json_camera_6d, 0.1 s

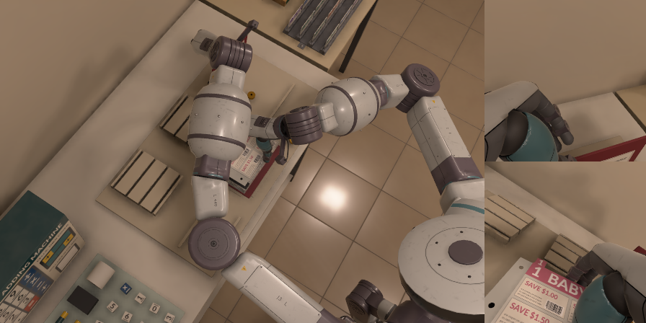R 18 -44 1458, -12 41 90, -84 -53 13, 104, tips 22 -5 153, 30 120 154, 6 119 154. L -66 -310 1439, 23 7 97, 85 47 -23, 16, tips 22 -39 154, 30 -76 154, 6 -76 155. Base. Camera 1386, 9 -41 -91
{"right": {"position": [0.018, -0.044, 1.458], "rotation": [-0.533, 0.740, -0.411, -0.837, -0.531, 0.130], "gripper": 0.104, "thumb": [0.022, -0.005, 0.153], "index": [0.030, 0.120, 0.154], "middle": [0.006, 0.119, 0.154]}, "left": {"position": [-0.066, -0.310, 1.439], "rotation": [0.470, -0.881, -0.048, 0.853, 0.468, -0.230], "gripper": 0.016, "thumb": [0.022, -0.039, 0.154], "index": [0.030, -0.076, 0.154], "middle": [0.006, -0.076, 0.155]}, "base": [0.000, 0.000, 0.000]}

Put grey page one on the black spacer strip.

{"right": {"position": [0.018, -0.044, 1.457], "rotation": [-0.533, 0.740, -0.412, -0.837, -0.531, 0.129], "gripper": 0.089, "thumb": [0.022, 0.009, 0.155], "index": [0.030, 0.112, 0.156], "middle": [0.006, 0.116, 0.154]}, "left": {"position": [-0.066, -0.310, 1.439], "rotation": [0.475, -0.879, -0.054, 0.852, 0.474, -0.223], "gripper": 0.017, "thumb": [0.022, -0.039, 0.154], "index": [0.030, -0.076, 0.154], "middle": [0.006, -0.076, 0.155]}, "base": [0.000, 0.000, 0.000]}
